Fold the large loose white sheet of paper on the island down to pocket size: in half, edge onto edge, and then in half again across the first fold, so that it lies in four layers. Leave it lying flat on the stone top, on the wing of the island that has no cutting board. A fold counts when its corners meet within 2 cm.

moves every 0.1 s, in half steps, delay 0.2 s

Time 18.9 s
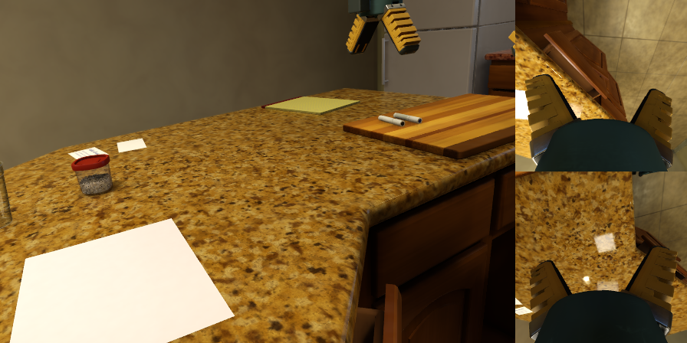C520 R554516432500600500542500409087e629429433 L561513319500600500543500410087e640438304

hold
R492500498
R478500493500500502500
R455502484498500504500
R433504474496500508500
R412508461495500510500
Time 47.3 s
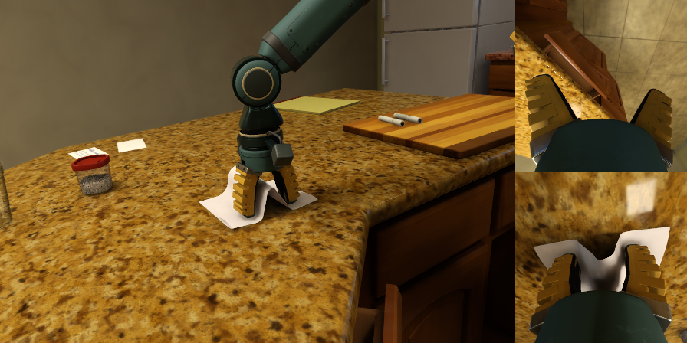C520 R498568400500600500412500452056e570474407 L561513319500600500543500410087e640438304

R500488500500500500493
R500484500
R500480500500500500490
R500476500500500500490
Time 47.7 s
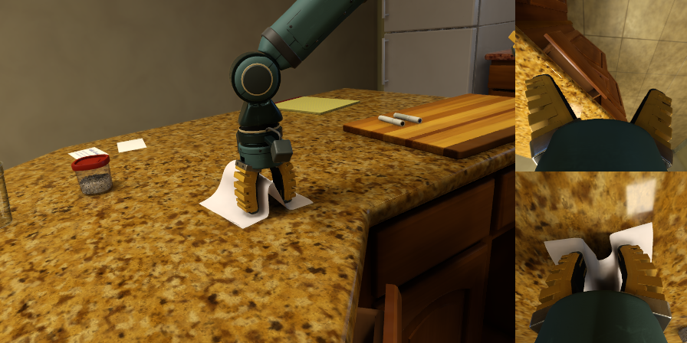C520 R498565400500600500412500452043e570472407 L561513319500600500543500410087e640438304

R500470500500500500490
R500468500500500500490
R500468500500500500490
R500468500500500500490
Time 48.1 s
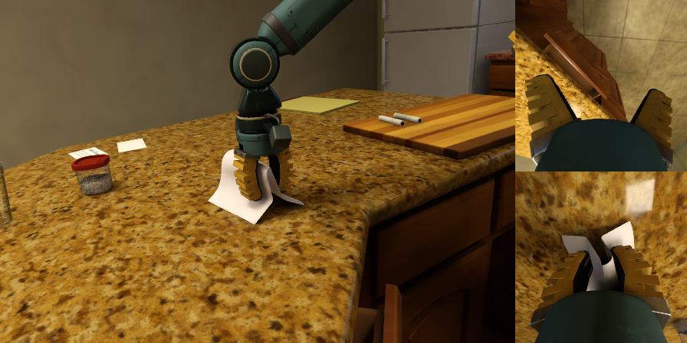C520 R499560400500600500412500452027e572469407 L561513319500600500543500410087e640438304

R500468500500500500491
R500470500500500500491
R500472500500500500494
R500476500500500500494
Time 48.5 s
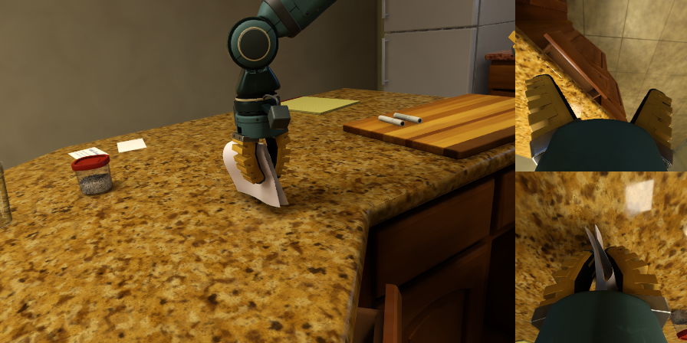C520 R498552401500600500412500452007e574466407 L561513319500600500543500410087e640438304

R500482500
R500490500
hold
hold
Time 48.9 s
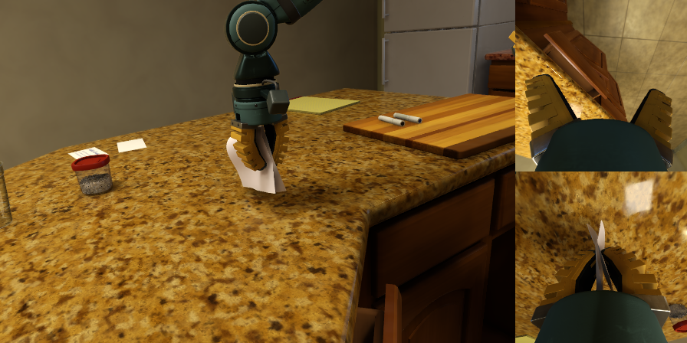C520 R499549401500600500412500452003e575464408 L561513319500600500543500410087e640438304

hold
R497500488502478498500
R493498474504454498500e492512498
R490498467506442498500
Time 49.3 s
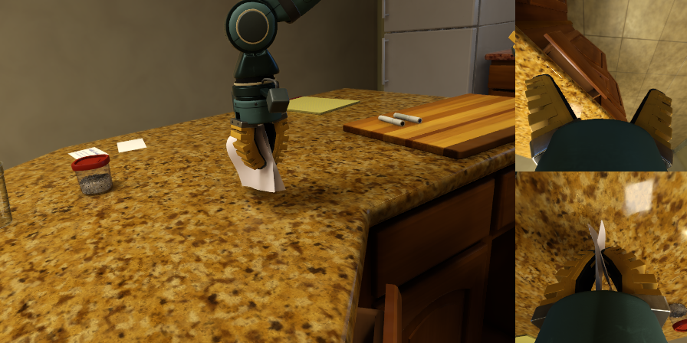C520 R498549400500600501415500448003e574465407 L561513319500600500543500410087e640438304

R492498470508442498500
R492498470508442498500
R492498468506444498500
R492498470506444498500
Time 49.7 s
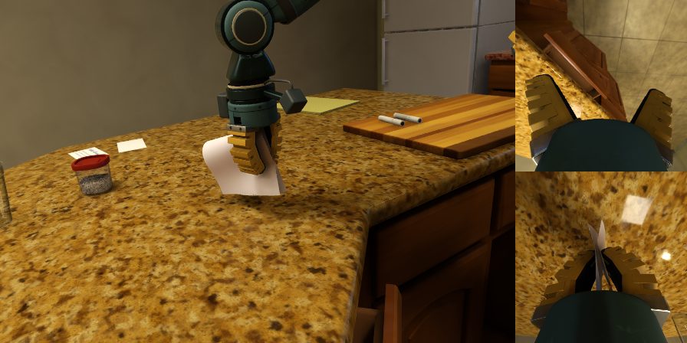C520 R497549393500600506443505418003e573467405 L561513319500600500543500410087e640438304

R492498470506444498500
R492498470506444498500
R492498470506444500500
R492498470506444500500
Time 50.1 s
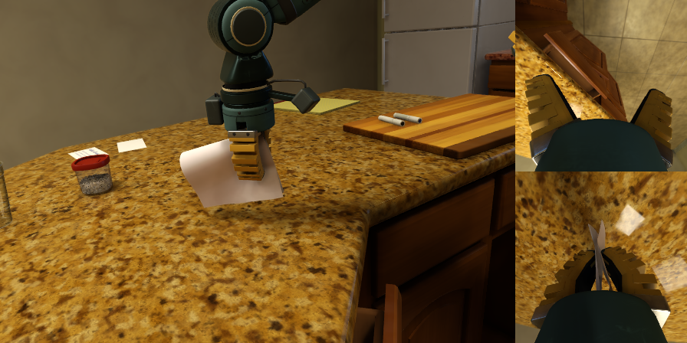C520 R495548387498600510481509402003e572469402 L561513319500600500543500410087e640438304

R492498470506444498500
R492498470506444498500
R490498469508444498500
R492498470508446500500
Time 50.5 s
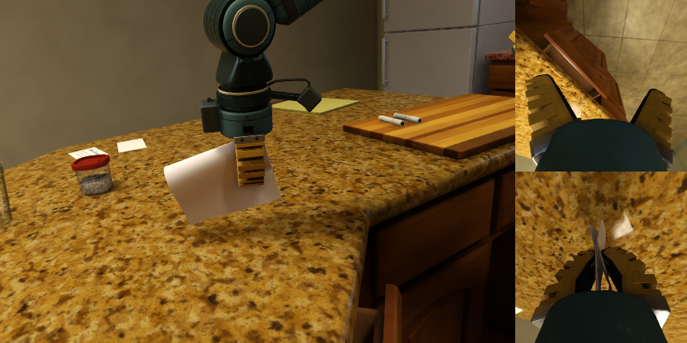C520 R493548380494599513521514403003e571471399 L561513319500600500543500410087e640438304

R494502470512450503500
R499508474522462509500
R505516476531476516500
R509524480539490524500
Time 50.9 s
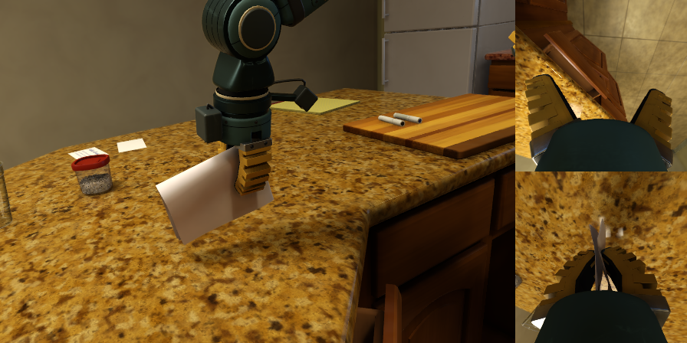C520 R492548374487597519552524418003e571471395 L561513319500600500543500410087e640438304

R511530483542498530500
R509534484539500528500
R507538486535500526500
R506544492531500522500e503532438
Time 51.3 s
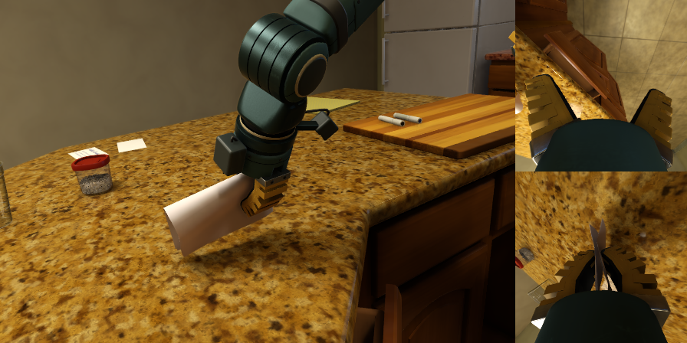C520 R494554371469584544549554431003e575470381 L561513319500600500543500410087e640438304

R506546494523500515509
R506532494500500500500
R504514492479500485521
R504502494467502476500
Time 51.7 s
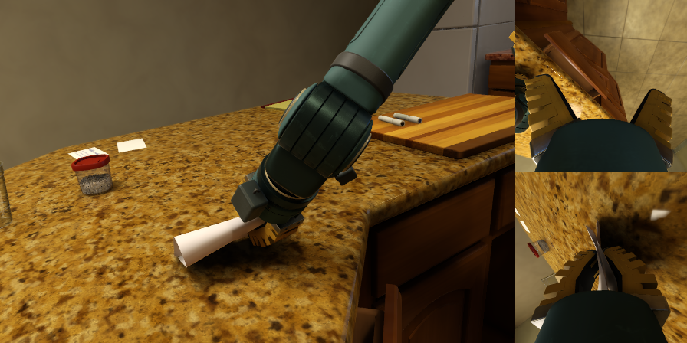C520 R495563369461574555543567440003e575476372 L561513318500600500543500410087e640438304

R506506492463500474535
R507510490463500476500
R509510488463500474515
R511512487463500474500
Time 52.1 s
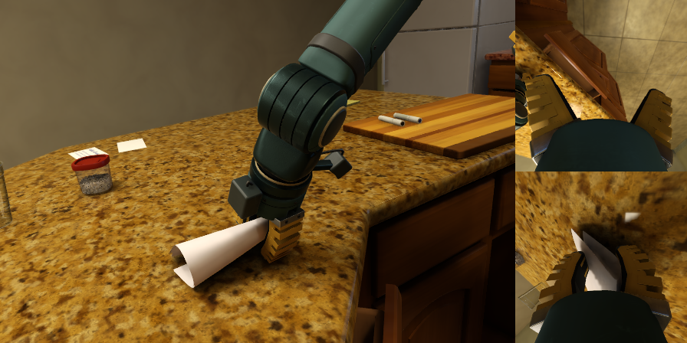C520 R496564367475590535553543426039e572475383 L561513318500600500543500410087e640438304

R511514485463500474513
R511520483463500474500
R511522483463500474507
R511512485465500476500
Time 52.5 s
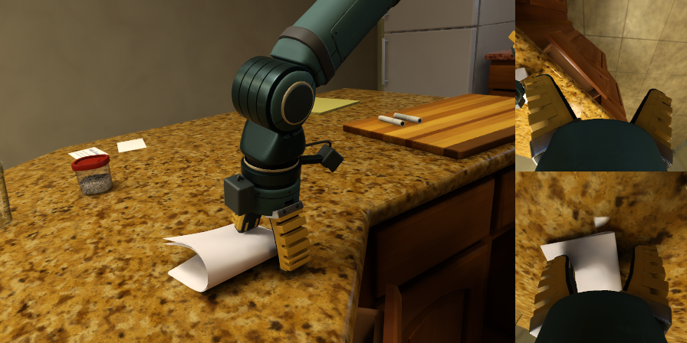C520 R498567364493599510558512419069e568479394 L561513319500600500543500410087e640438304

R511500489467500476500
R504490494469500478500
R500488502467500476490
R491488512467500476500
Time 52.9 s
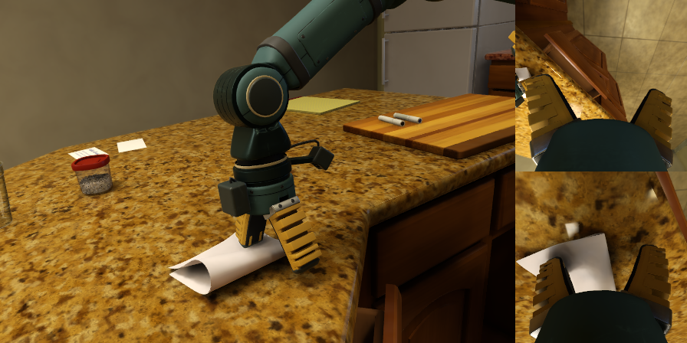C520 R500567361510599486557483420078e565485402 L561513319500600500543500410087e640438304

R487488519469500476480
R487492523473500481500
R487498521477500485474
R491504516
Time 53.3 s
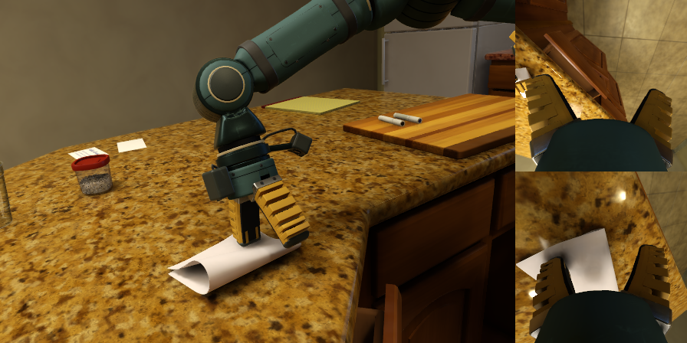C520 R498563365524591466553458426069e563495407 L561513319500600500543500410087e640438304

R493506510500500498500
R498508502510500505500
R500510498517500511500
R502512496523500515500
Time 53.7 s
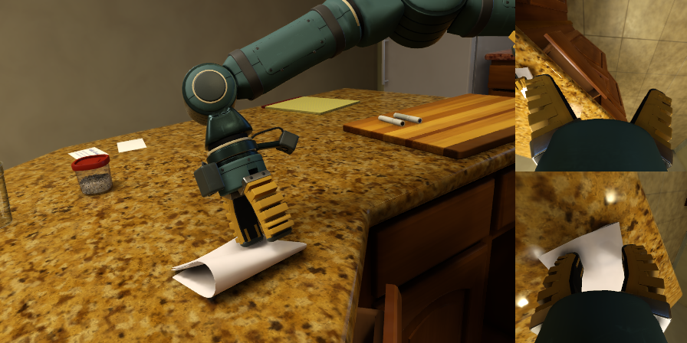C520 R496564367526589463552455427051e562498407 L561513319500600500543500410087e640438304

R504514496527500519500
R504516494531500522500
R504518494533500522500
R504518496531500520500
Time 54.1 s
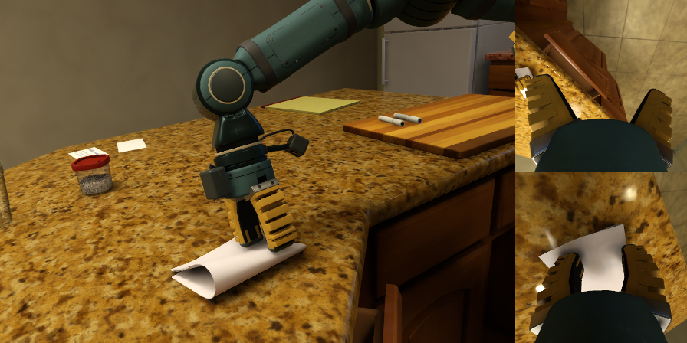C520 R497566366514597480556476421051e564489405 L561513319500600500543500410087e640438304

R504518496527500519503
R504516496519500513500
R502514498514500509500
R500512500
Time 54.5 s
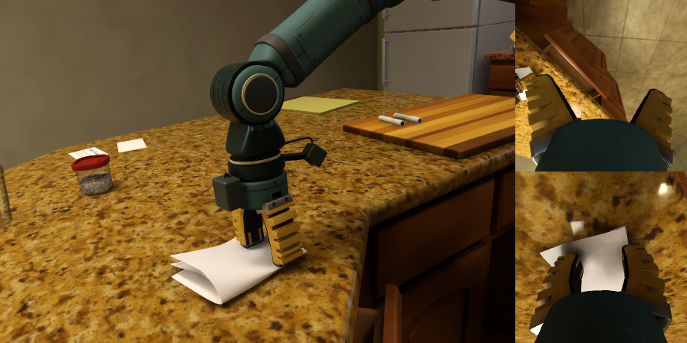C520 R498567365501600498558498419051e566482399 L561513318500600500543500410087e640438304

R500508500
R500496500
R500478500502502500500
R500454498502510500500
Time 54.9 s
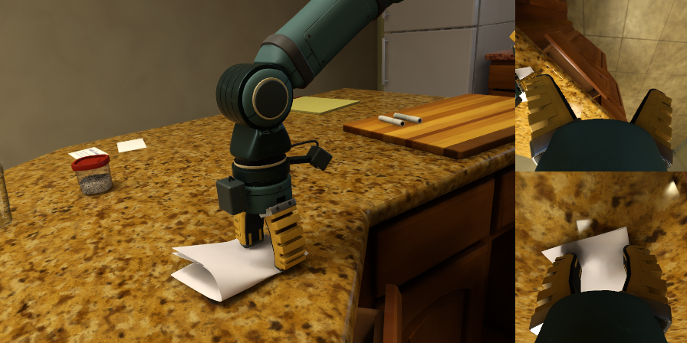C520 R498567365500600501558501419056e566482398 L561513319500600500543500410087e640438304

R498438494502524502500
R495448490500546502500
R493470486500564500500e503496486
R491486484500576500500
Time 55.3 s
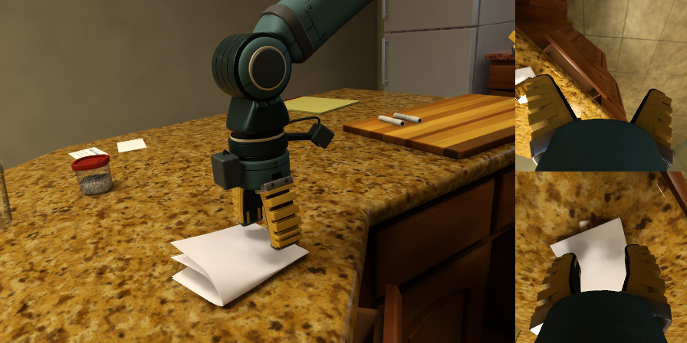C520 R497557364499600501543502410057e569476396 L561513319500600500543500410087e640438304

R491492484500582500500
R491492484498584500500
R491494482498584500497
R491494484500582500500
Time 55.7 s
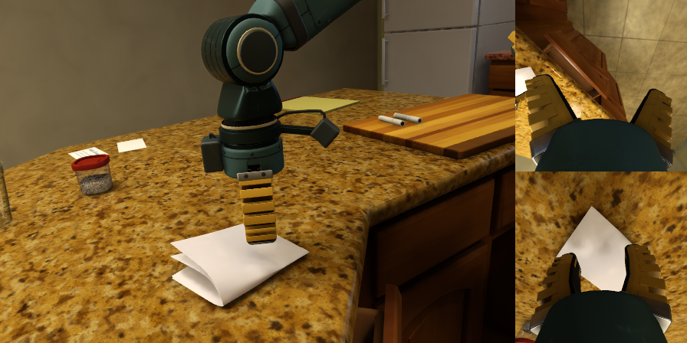C520 R496555360500600501487501401057e569478392 L561513319500600500543500410087e640438304

R491494482500582500500
R493494482498584500500
R493494484498578502500
R494496492500548502500
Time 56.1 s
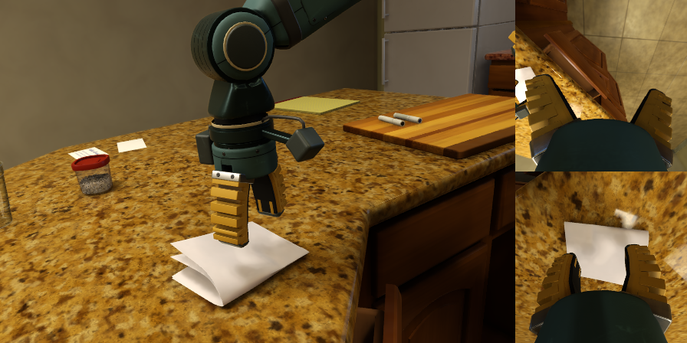C520 R494553356500600500433500426055e569480386 L561513318500600500543500410087e640438304

R498498496500518500500
hold
hold
hold
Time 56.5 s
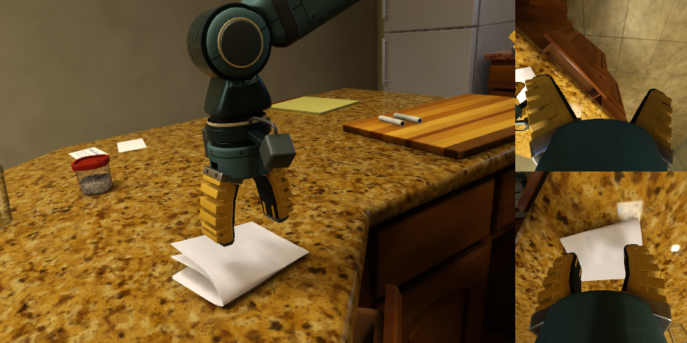C520 R493553355500600500418500442055e569480384 L561513319500600500543500410087e640438304

hold
R528520499500490500500
R554540499500482500500
R552562497500484500500
R528568497500492500500
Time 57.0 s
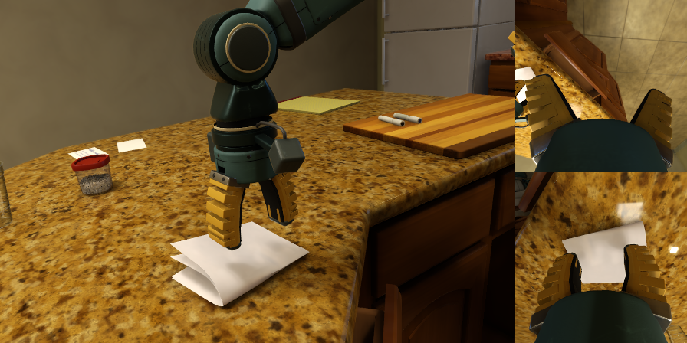C520 R499557355500600500422500437055e571476385 L561513319500600500543500410087e640438304

R508560498
R502538500
R502516500500500500497
R502514502
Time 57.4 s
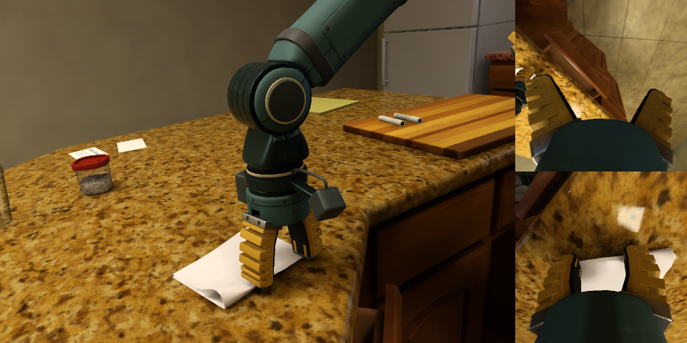C520 R502568354500600500425500434055e570478385 L561513319500600500543500410087e640438304

hold
R500510502500500498510
R500494502
R498476498
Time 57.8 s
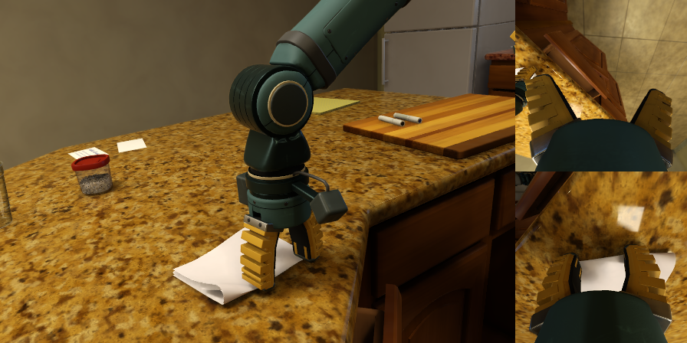C520 R502568355500600500425500434055e570478385 L561513319500600500543500410087e640438304

R485468487500500500503
R471470474
R464486466
R462502468
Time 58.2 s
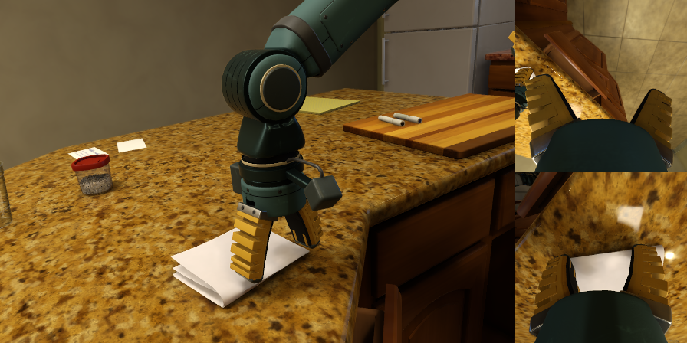C520 R499562352500600500425500434067e570479383 L561513319500600500543500410087e640438304

R475522481
R490534493
R500534498
R500524500
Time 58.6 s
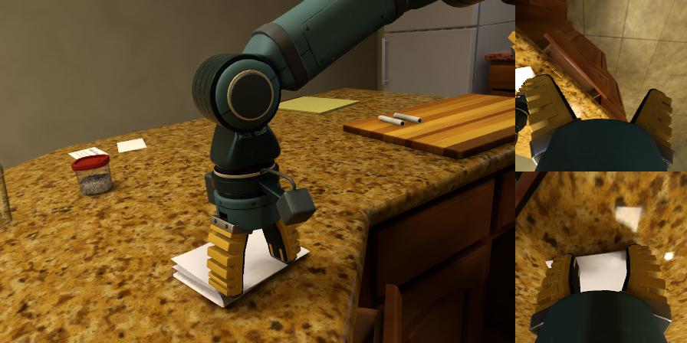C520 R494567348500600500425500434058e567489379 L561513319500600500543500410087e640438304

R500514500
R500514502
hold
R500512502500500500503
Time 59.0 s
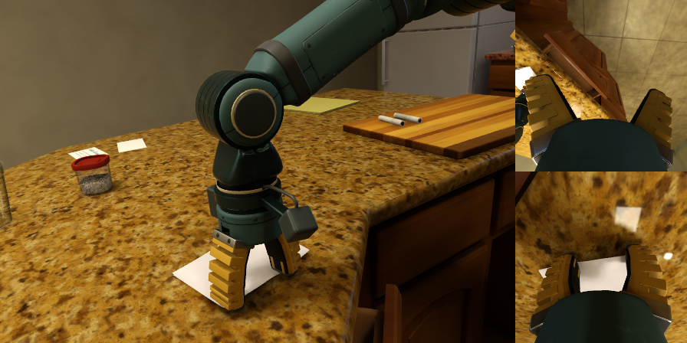C520 R494568348500600500425500434059e567490379 L561513319500600500543500410087e640438304

R500498502
R500482502498498498500
R498462506498486498500
R497448510500470500500
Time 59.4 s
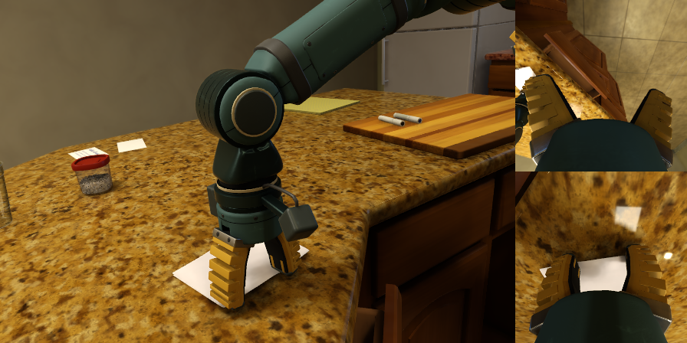C520 R494566348500600500426500433064e567489379 L561513319500600500543500410087e640438304

R495458516500450500500
R493480520500434500506
R491494524500424500500
R491494524500420500500
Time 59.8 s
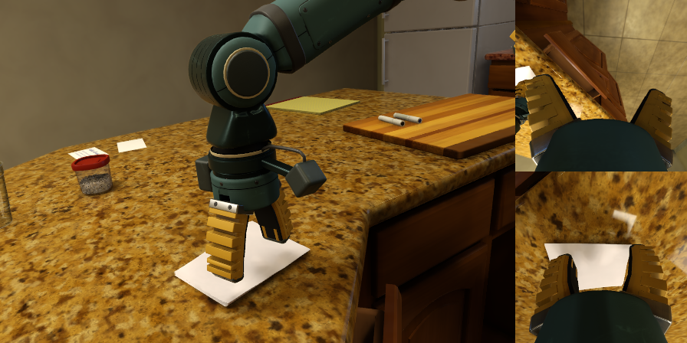C520 R493559351500600500456500410071e567486382 L561513319500600500543500410087e640438304

R493494524500418500500
R491496526500418500505
R491496526500418500500
R491496526500418500503
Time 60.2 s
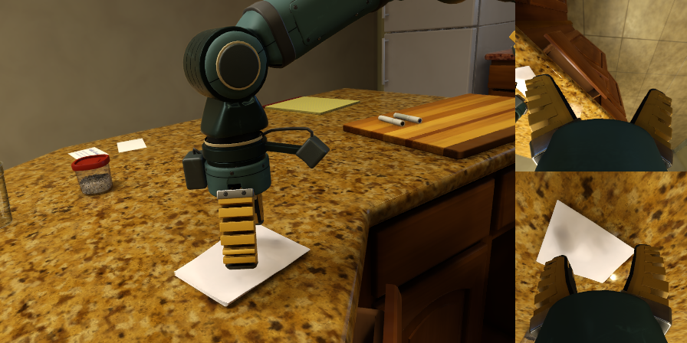C520 R491558356500600500506500400076e566486387 L561513319500600500543500410087e640438304

R493494524500420500500
R493496522500424500500
R493498514500452500500
R498500506500480500500
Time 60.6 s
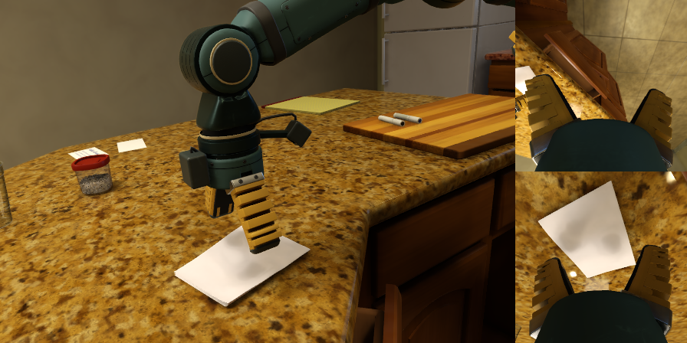C520 R490557361500600500559500419080e565487391 L561513319500600500543500410087e640438304

R500500500
hold
R500498500500500500503
R500484500e500496506
R502474500500500500504
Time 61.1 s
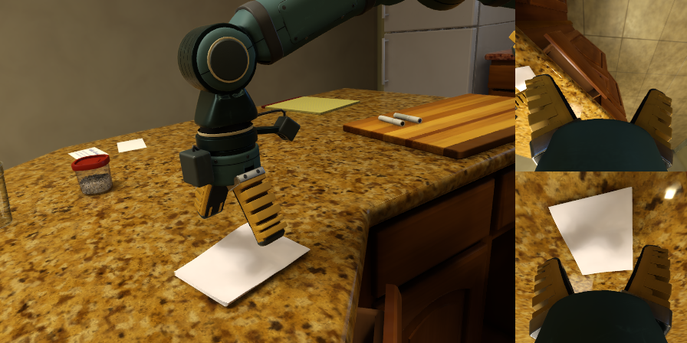C520 R489557361500600500566500425080e565487392 L561513319500600500543500410087e640438304

R510486503
R524502505
R538482510
R551444515
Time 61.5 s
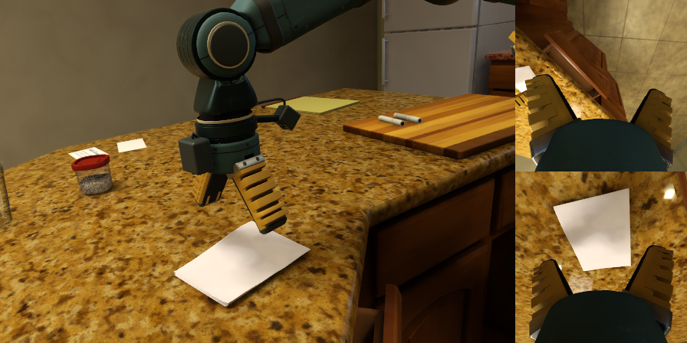C520 R492554362500600500566500425084e566483394 L561513319500600500543500410087e640438304

R559420515
R563416515500502500503
R561416515
R557420515500500498500
